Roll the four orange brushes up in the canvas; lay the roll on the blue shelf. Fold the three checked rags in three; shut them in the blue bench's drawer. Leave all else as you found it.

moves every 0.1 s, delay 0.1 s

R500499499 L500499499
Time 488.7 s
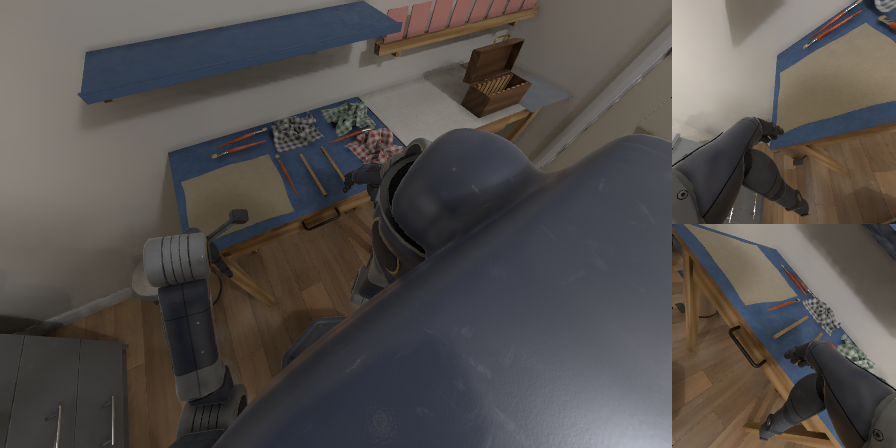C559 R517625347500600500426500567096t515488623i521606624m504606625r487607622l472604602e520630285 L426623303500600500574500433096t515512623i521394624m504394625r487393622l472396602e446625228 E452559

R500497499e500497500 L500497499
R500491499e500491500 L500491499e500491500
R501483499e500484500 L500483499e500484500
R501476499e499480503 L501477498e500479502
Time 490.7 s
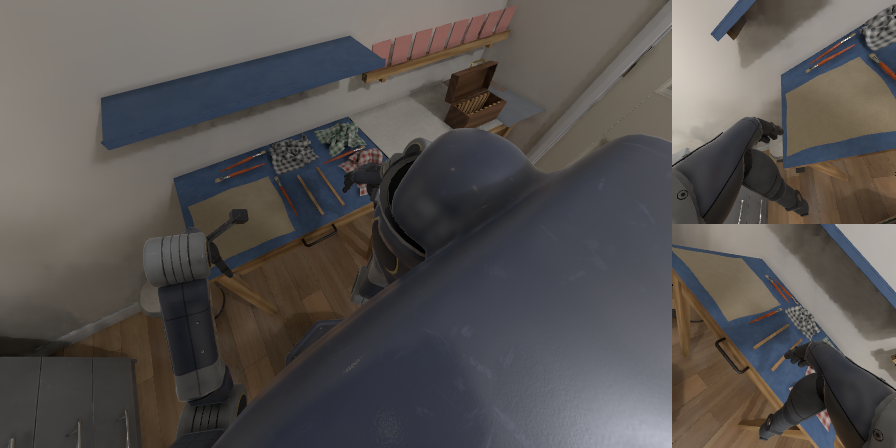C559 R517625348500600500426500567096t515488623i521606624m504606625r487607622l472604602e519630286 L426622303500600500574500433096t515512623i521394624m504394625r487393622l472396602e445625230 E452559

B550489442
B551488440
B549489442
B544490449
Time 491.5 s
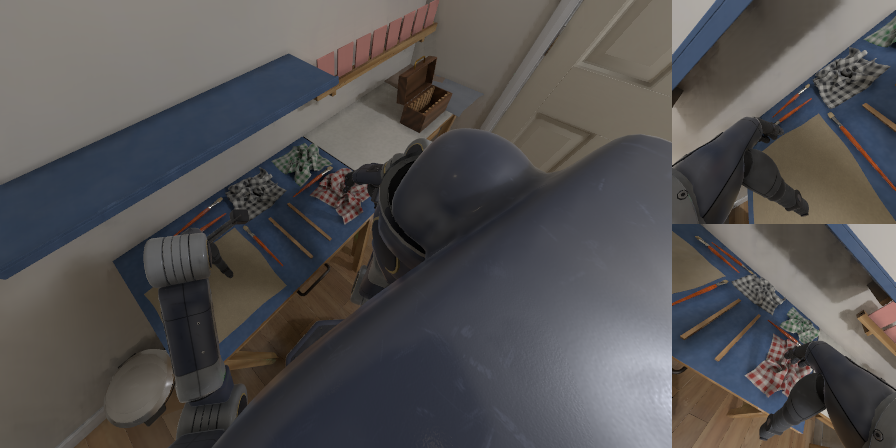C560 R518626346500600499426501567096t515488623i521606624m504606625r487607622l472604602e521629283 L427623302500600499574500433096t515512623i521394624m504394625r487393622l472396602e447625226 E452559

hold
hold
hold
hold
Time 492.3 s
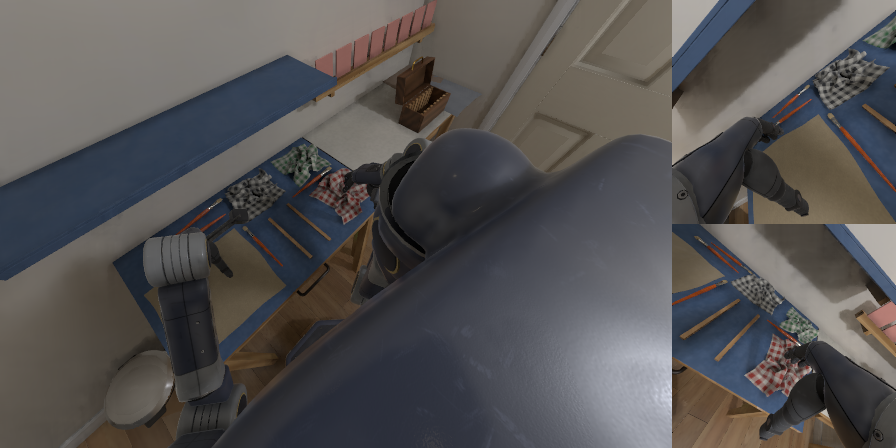C559 R517625347500600500426500567096t515488623i521606624m504606625r487607622l472604602e520630285 L426623303500600500574500433096t515512623i521394624m504394625r487393622l472396602e446625228 E452559

hold
E512497
E538490
E571481
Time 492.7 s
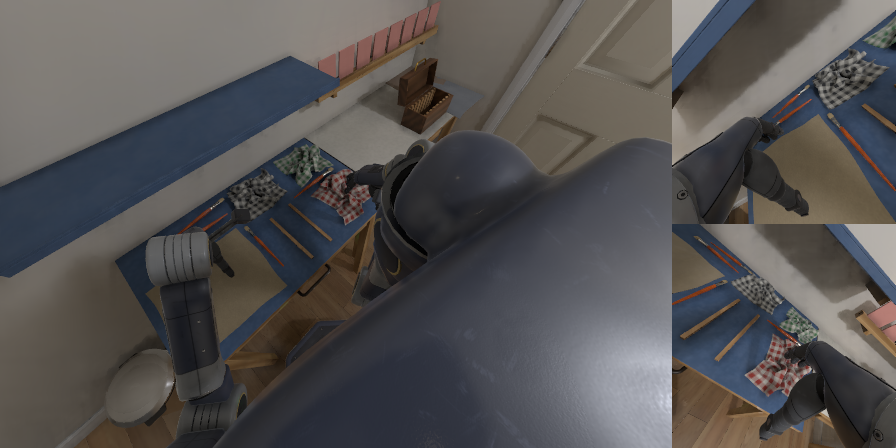C559 R520626346500600500428500569096t515488623i521606624m504606625r487607622l472604602e521630284 L428623304500600500572500431096t515512623i521394624m504394625r487393622l472396602e446625230 E454559

E599473
E613469
E609471
E586477
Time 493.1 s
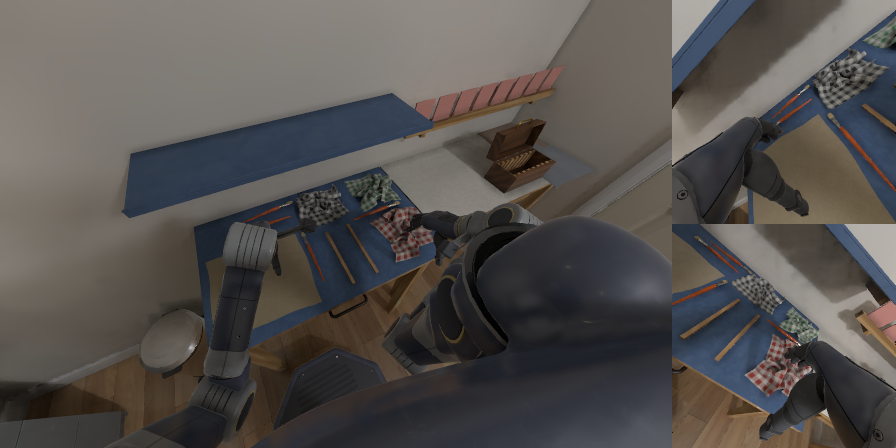C552 R569628321500600500468500595096t515488623i521606624m504606625r487607622l472604602e542632265 L468625327500600500532500405096t515512623i521394624m504394625r487393622l472396602e449627252 E481551

E552486
hold
hold
hold
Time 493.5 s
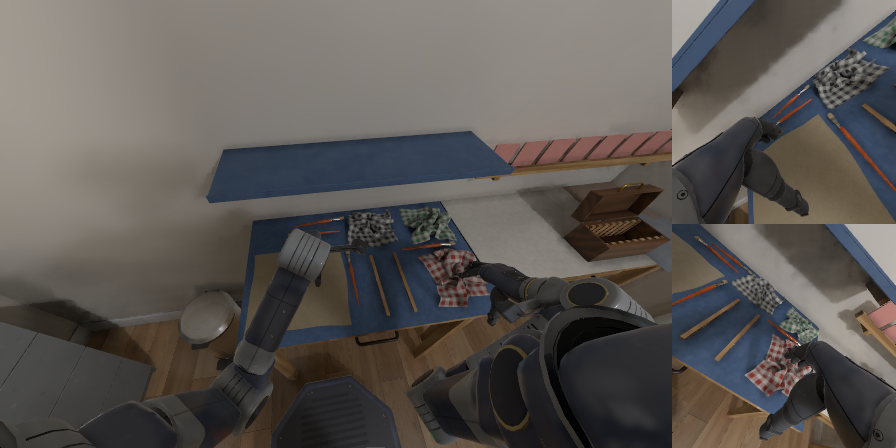C549 R584629307500600500486500599096t515488623i521606624m504606625r487607622l472604602e547633257 L485626330500600500515500401096t515512623i521394624m504394625r487393622l472396602e454628260 E491549

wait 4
Lr500502501
Li501500500m501500500r500525500l501510505
Li502500500m502500500r501555484l504540505
Li502500500r502559458l507562483
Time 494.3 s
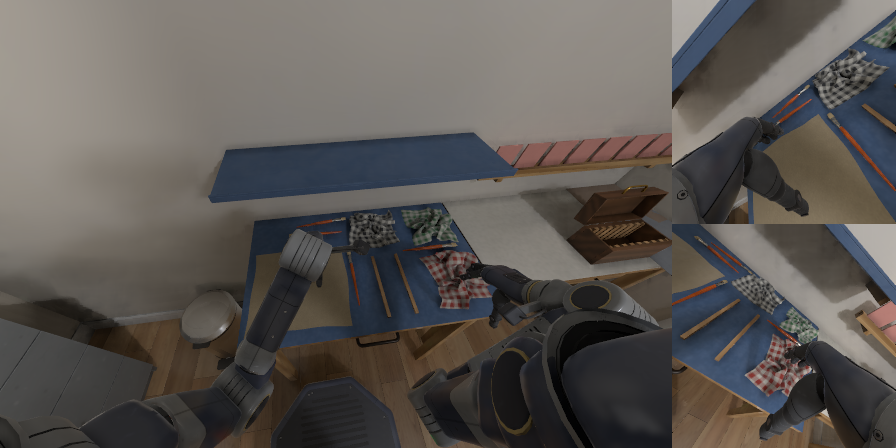C549 R584629306500600500486500599096t515488623i521606624m504606625r487607622l472604602e547633256 L486626330500600500514500401096t515512623i522395624m505394625r487410623l472402606e454628260 E491549

Lr502537446l506551456
Lr501512463l503523457
Ll500501477
Lr500499497l500499494
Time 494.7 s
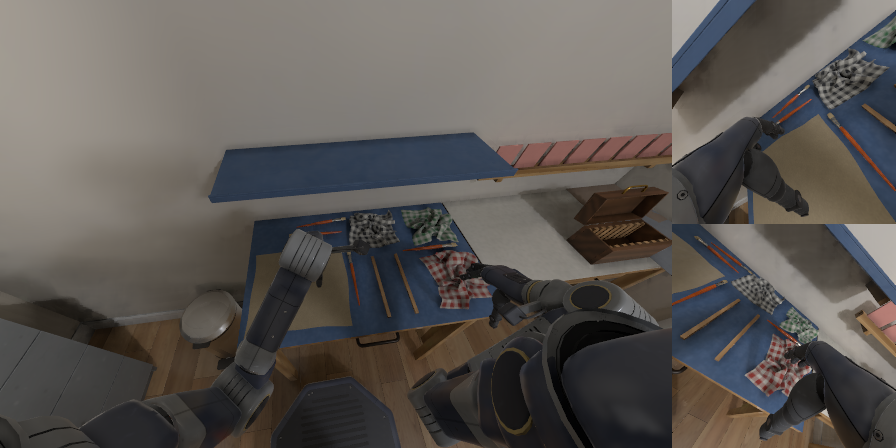C549 R584629306500600500486500599096t515488623i521606624m504606625r487607622l472604602e547633256 L486626330500600500514500401096t515512623i523394624m506394625r490460568l479462565e454628260 E491549

Lt500495501i500508501m500505500l500499496
L499500501t500488501i500515501m500512500
L498502504t500488501i501514500m500512500
L497504507501500500500t500487500i501511500m500512500
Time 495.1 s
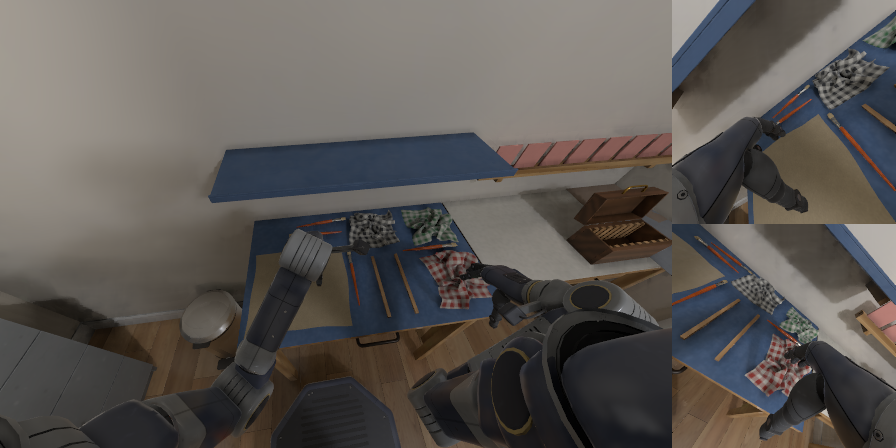C549 R584629306500600500486500599096t515488623i521606624m504606625r487607622l472604602e547633256 L486626331500600500514500401084t515504624i523407626m506402625r490460567l478461560e454628260 E491549

L497505510502500500500t500488500i500512500m500512500
L496507514502501500500t500487500i500513500m500512500
L495508517502501500500t500488500i500512500m500512500
L495509519502500500500t500489500i500511500m500512500
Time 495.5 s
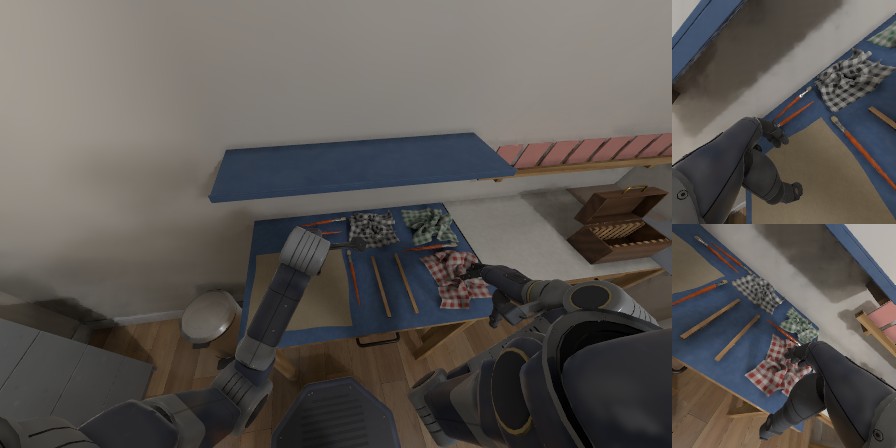C549 R584629306500600500486500599096t515488623i521606624m504606625r487607622l472604602e547633256 L484629336499600502513502401054t515488624i524422625m506417625r490460567l478461560e453628261 E491549

L495509520503500500500t500490500i500505500m500511500
L495509520503501500500t500492500i500504500m500505500
L495510519502501500500t500497500m500504500
L495510519503500500500t500501500i500501500m500501500r500500499
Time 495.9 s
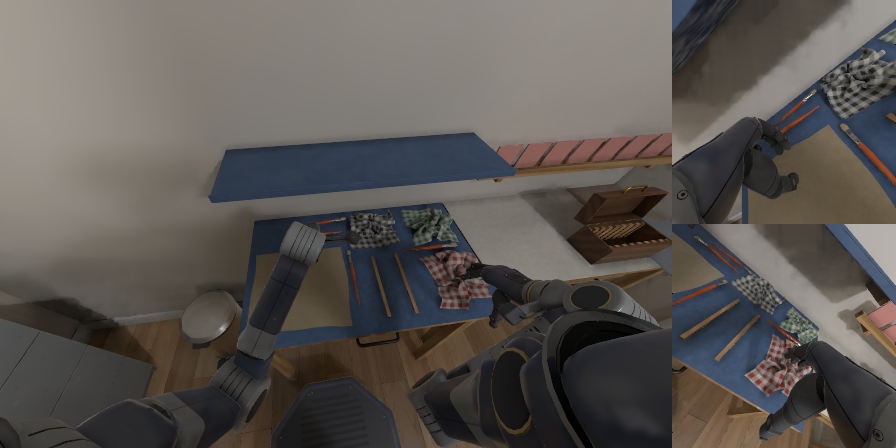C549 R584629306500600500486500599096t515488623i521606624m504606625r487607622l472604602e547633256 L483633345499600505513505401033t515478624i524429625m506429625r490460567l478461560e452628262 E491549

L495509520503500500500t500496499i500503499m500504499l501500499
L495509519503501500500t500499500i500501500m500501500
L495509519t500495499i500502499m500502499
L495509520502500500500t500501500i500499500m501499500
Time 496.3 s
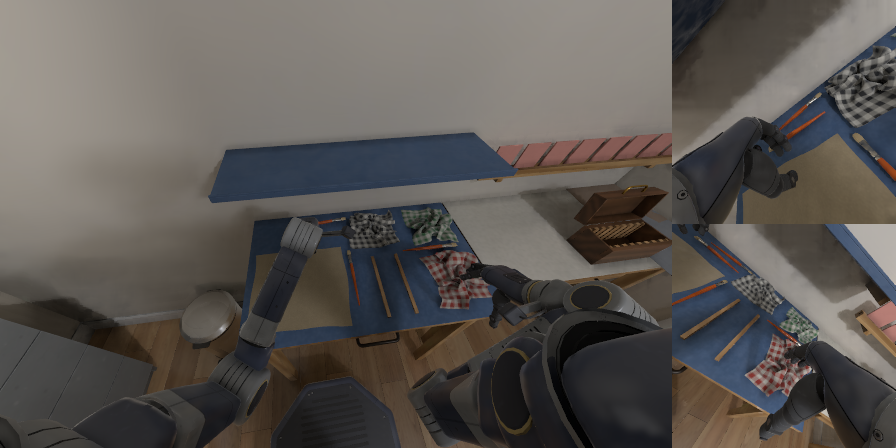C549 R584629306500600500486500599096t515488623i521606624m504606625r487607622l472604602e547633256 L480638355499600508512508401028t515475624i524432625m506432625r490460566l479461559e452627264 E491549

L495510520502500500500
L496510519502500500500i500498501m500499501
L496509519503501500500
L495510520
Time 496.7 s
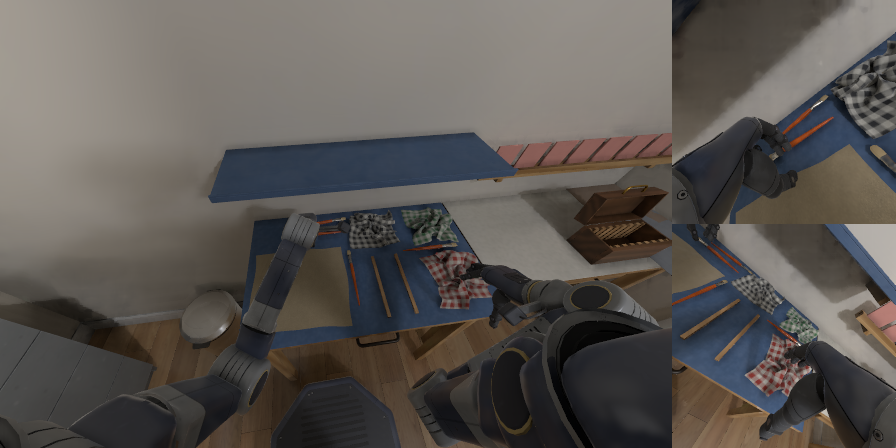C549 R584629306500600500486500599096t515488623i521606624m504606625r487607622l472604602e547633256 L479643365499599511511511401030t515476624i524431625m506431625r490460566l479461559e452625268 E491549

L496510520
L497509519502500500500
L496508517
L496507514
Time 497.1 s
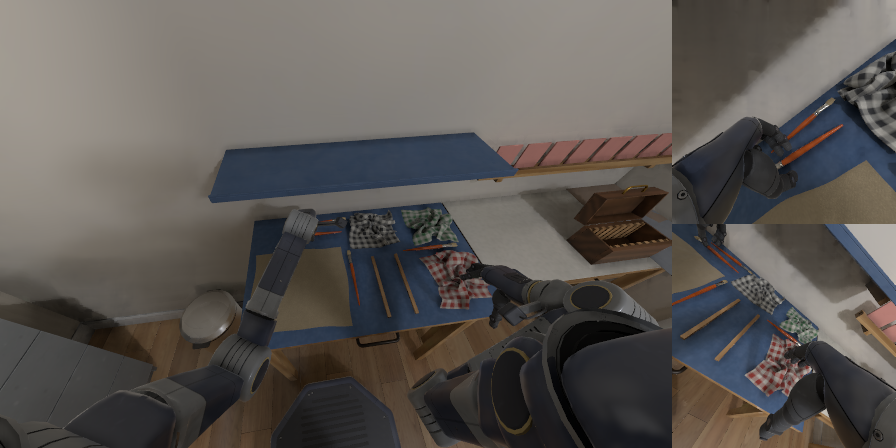C549 R584629306500600500486500599096t515488623i521606624m504606625r487607622l472604602e547633256 L477648374499599513511513401030t515476624i524430626m506431626r490460566l479461559e452623272 E491549

L497505511501500500500
L498503507
L499502504
hold
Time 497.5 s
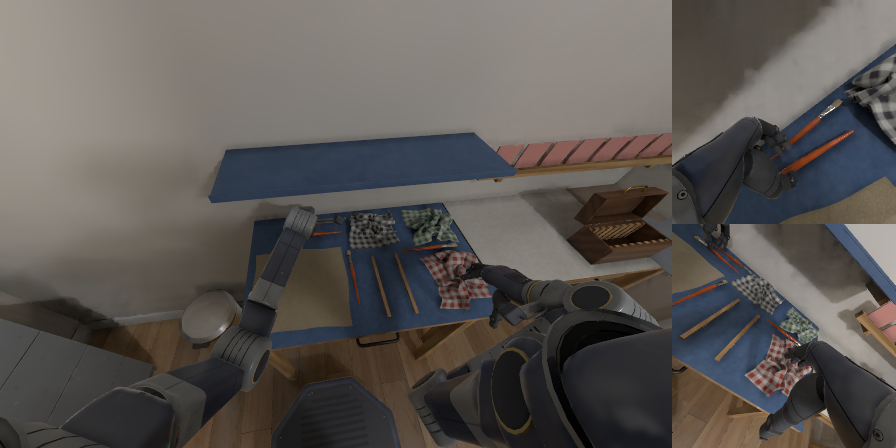C549 R584629306500600500486500599096t515488623i521606624m504606625r487607622l472604602e547633256 L476650378498599513511513401030t515476624i524431626m506431626r490460566l479461559e452622274 E491549

hold
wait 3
L499499498
hold
hold
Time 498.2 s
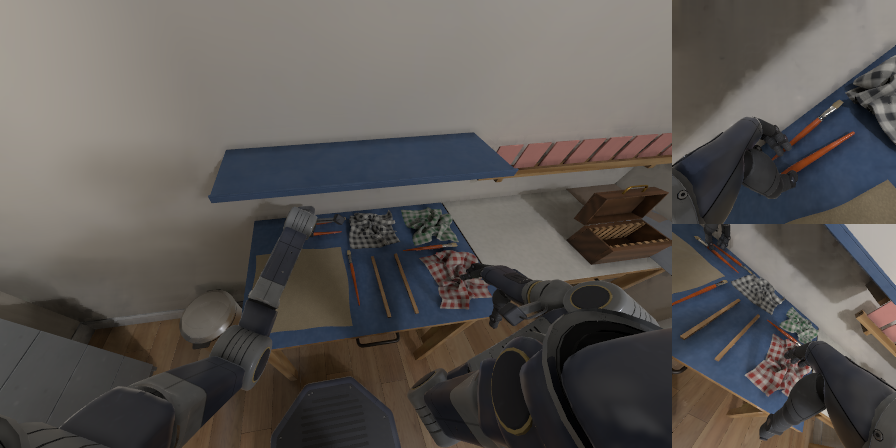C549 R584629306500600500486500599096t515488623i521606624m504606625r487607622l472604602e547633256 L476650379499599514511514401030t515476624i524431626m506431626r490460566l479461559e452622274 E491549

hold
L499501499
L499503499
L500504499
L500505499
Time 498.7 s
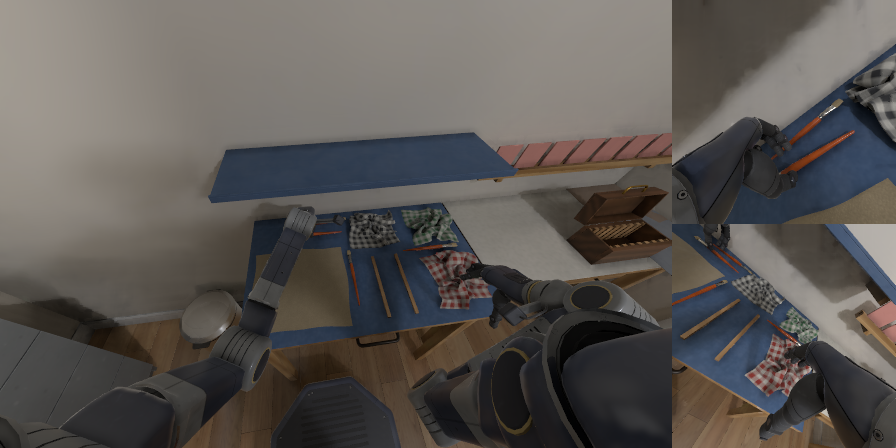C549 R584629306500600500486500599096t515488623i521606624m504606625r487607622l472604602e547633256 L476651379499599513511513401030t515476624i524431626m506431626r490460566l479461559e452622274 E491549

L500506499
L499506499
L499505499
L499504499
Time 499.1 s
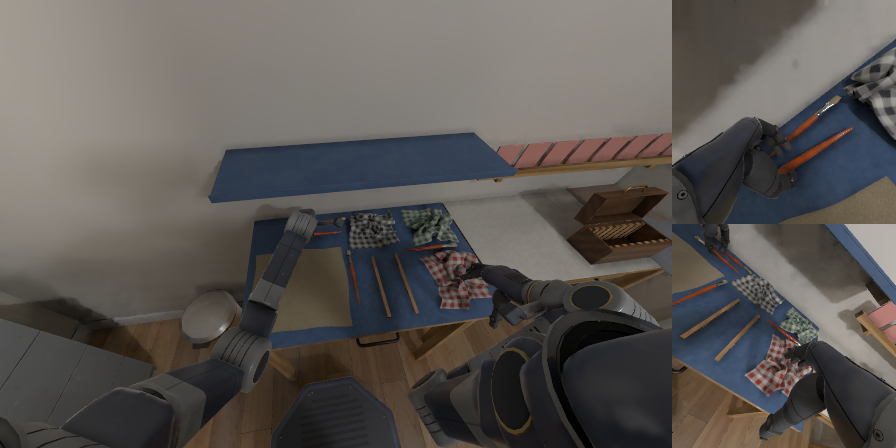C549 R584629306500600500486500599096t515488623i521606624m504606625r487607622l472604602e547633256 L476653379499599513511514401030t515476624i524431626m506431626r490460566l479461559e452622274 E491549

hold
hold
L499502499t500500501
L499503499
hold
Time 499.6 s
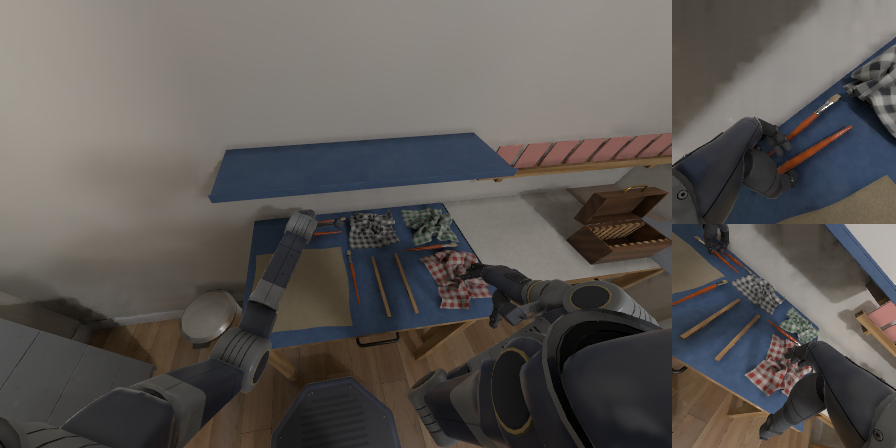C549 R584629306500600500486500599096t515488623i521606624m504606625r487607622l472604602e547633256 L476654379499599514511514402030t515476624i524431626m506431626r490460566l479461559e452622274 E491549

hold
hold
L499505499
L499506498
L499506498
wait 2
L499502499
L499500499
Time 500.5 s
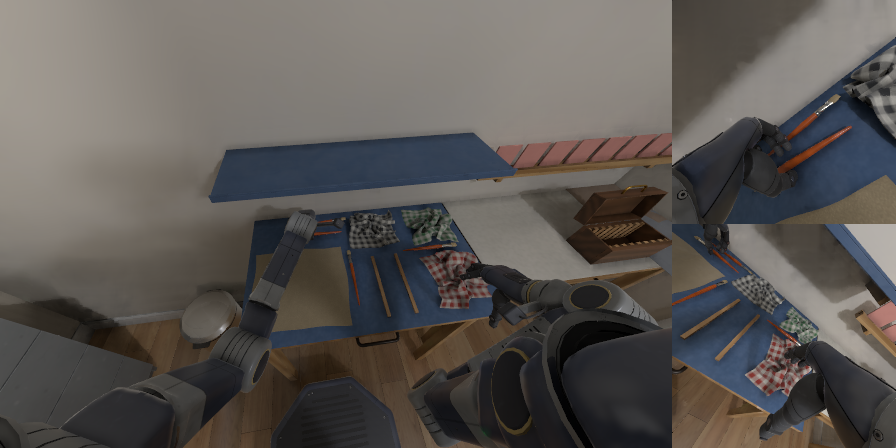C549 R584629307500600500486500599096t515488623i521606624m504606625r487607622l472604602e547633257 L476654379499599513511513401029t515475625i524431626m506431626r490460566l479461559e452622274 E491549

L499499499t500501500
hold
hold
L499498499499500500500
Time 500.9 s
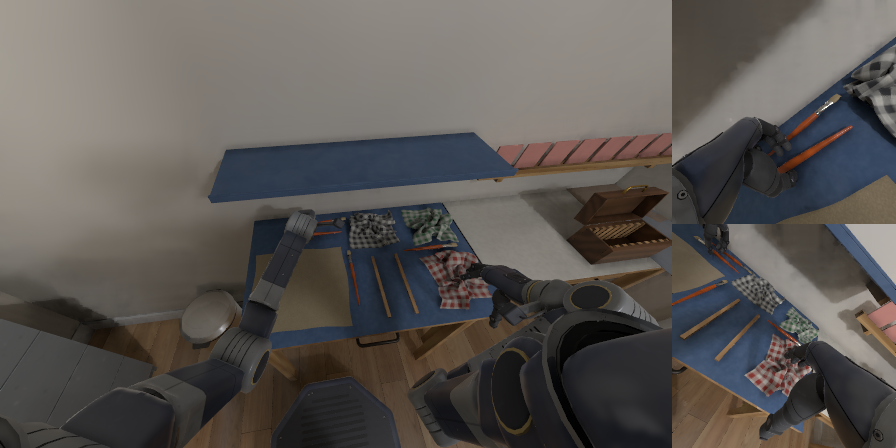C549 R584628306500600500486500599096t515488623i521606624m504606625r487607622l472604602e547633256 L476654379499599513511513401030t515475625i524431626m506431626r490460566l479461559e452622274 E491549

L499497499498500500500
L499497500496500499500
L499496500495501499500
L499496500495501500500
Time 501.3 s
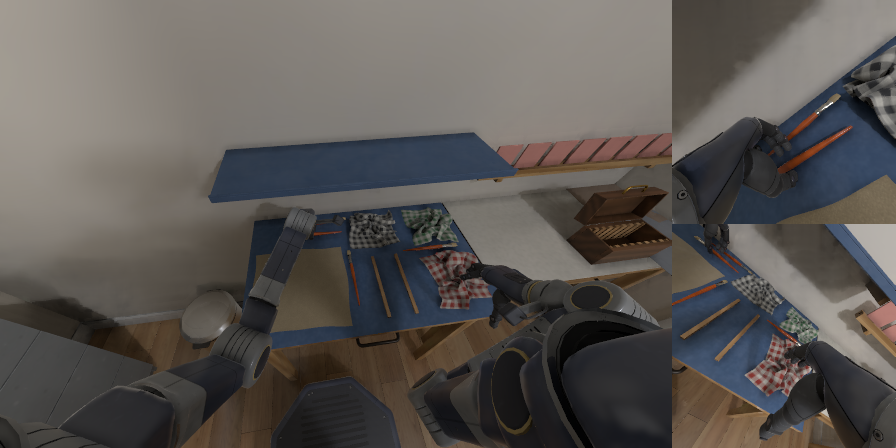C549 R584628306500600500486500599096t515488623i521606624m504606625r487607622l472604602e547633256 L476653379499600509510509401030t515476625i524431626m506431626r490460566l479461559e452621275 E491549

L499496500495500499500
L499496500495500499500
L499497499496500500500
hold
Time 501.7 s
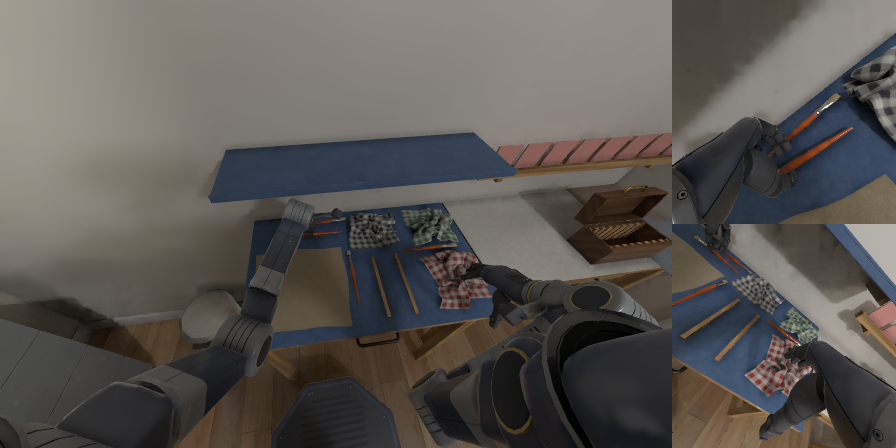C549 R584628306500600500486500599096t515488623i521606624m504606625r487607622l472604602e547633256 L476652379500600501510501400030t515476625i524431626m506431626r490460566l479461559e453618279 E491549

L499499499
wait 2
Lt500501500i500498500m500501499
Lt500508501i499489502m499509494
Lt500521502i497477502m499522477
Lt500527500i495471499m500522462
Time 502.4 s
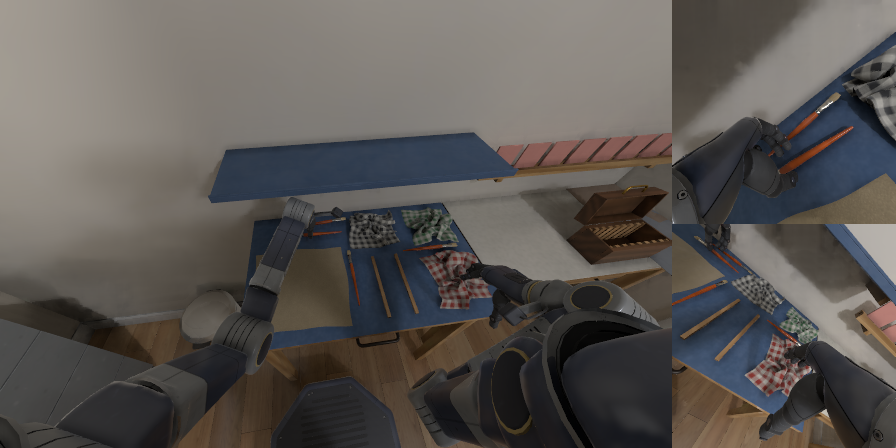C549 R584629306500600500486500599096t515488623i521606624m504606625r487607622l472604602e547633256 L476652379500600500510500401035t515481625i523423627m505437621r490460566l479461559e453618280 E491549

Lt500527497i495476496m501513463
Li494487496m501502477
Lm500502491
Lt500503499m500501494
